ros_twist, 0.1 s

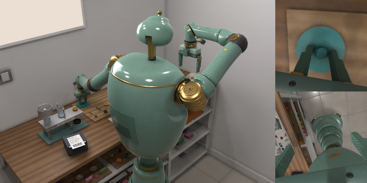R 347 26 477, 0 0 -100, 0 -100 0, 110. L 77 791 34, 4 19 -98, 99 -17 0, 33. Base. Camera -807 -840 1113, 58 66 -48, 74 -67 -3

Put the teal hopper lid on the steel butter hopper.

right_twist: {linear: {x: 0.000, y: 0.000, z: 0.000}, angular: {x: 0.00, y: 0.00, z: 0.00}}
right_gripper: {position: 0.110}
left_twist: {linear: {x: -0.003, y: 0.000, z: -0.002}, angular: {x: 0.00, y: 0.00, z: 0.00}}
left_gripper: {position: 0.014}
cmd_vel: {linear: {x: 0.000, y: 0.000}, angular: {z: 0.00}}
